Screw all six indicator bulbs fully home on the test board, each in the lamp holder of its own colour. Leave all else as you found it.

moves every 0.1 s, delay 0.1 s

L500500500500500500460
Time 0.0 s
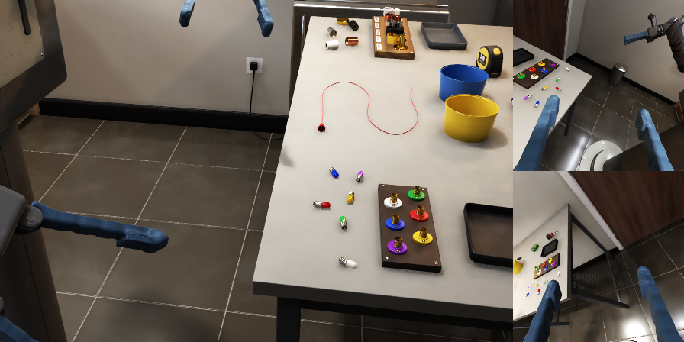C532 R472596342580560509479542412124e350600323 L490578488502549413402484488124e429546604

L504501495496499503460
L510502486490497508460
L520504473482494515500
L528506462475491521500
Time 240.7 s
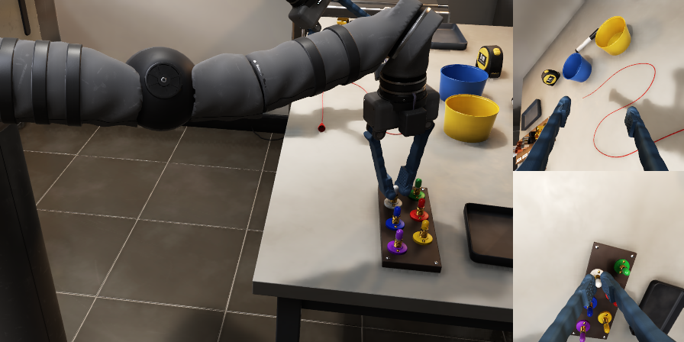C532 R555628438508600502598492515008e471572410 L558605534574567509447565446090e458567593

hold
hold
R501500499500497499500
R500500499498477499500
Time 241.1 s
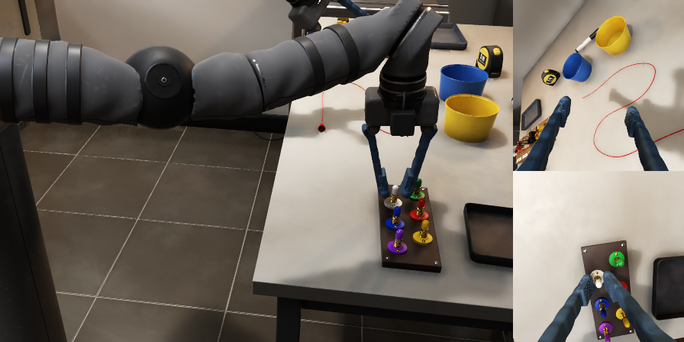C532 R555628439508600502599492485016e471572411 L558605534574567509447565446090e458567593

R500500500496455499500
R500500500495439499500
R500500500494433499500
R500500499494432498500
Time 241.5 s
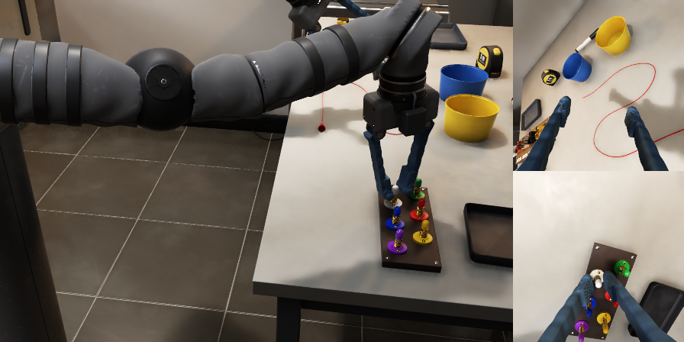C532 R555628439508600502588492546016e471572411 L558605534574567509447565446090e458567593

R500500500494431498500
R500500500494431499500
R500500500494431499500e501494498
R500500500494432499500
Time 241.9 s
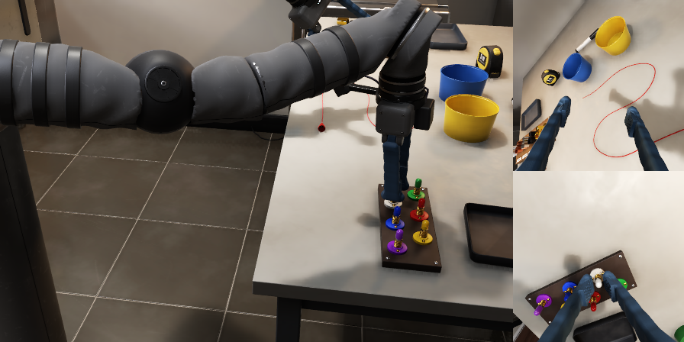C532 R555628438509600502534495594016e471572410 L558605534574567509447565446090e458567593

R500500499494432498500
R500500500494432499500
R500500501494431499500
R500500500494432499500
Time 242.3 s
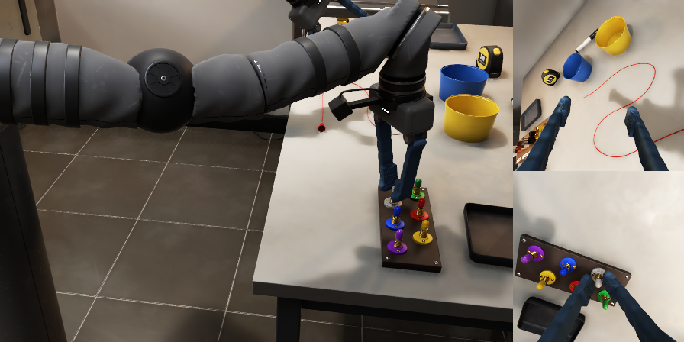C532 R555628438509600502454502589016e471572409 L558605534574567509447565446090e458567593

R500500500494432498500
R500500500494432498500
R500500500494431499500
R500500500494431499500
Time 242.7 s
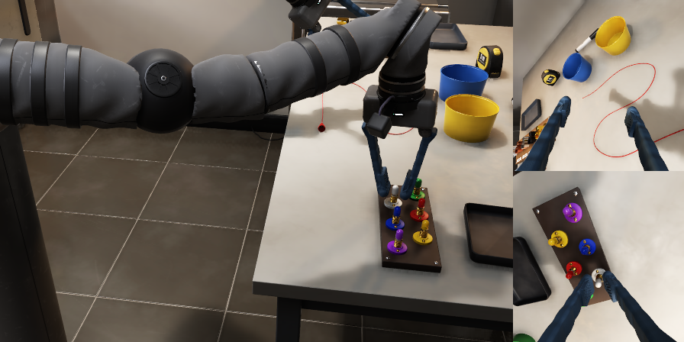C532 R555628438509600502404508526016e471572409 L558605534574567509447565446090e458567593

R500500500494431499500
R500500500494432498500
R500500500494432498500
R500500500495432498500
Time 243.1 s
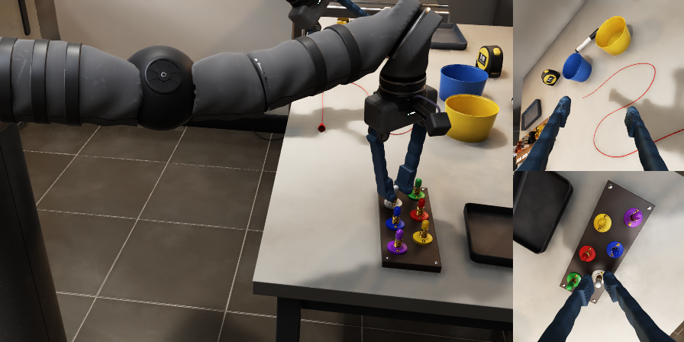C532 R555628438509600502416508446016e471571409 L558605534574567509447565446090e458567593

R500500500494432499500
R500500500494432499500e501495498
R500500501494431499500
R501499500494431498500
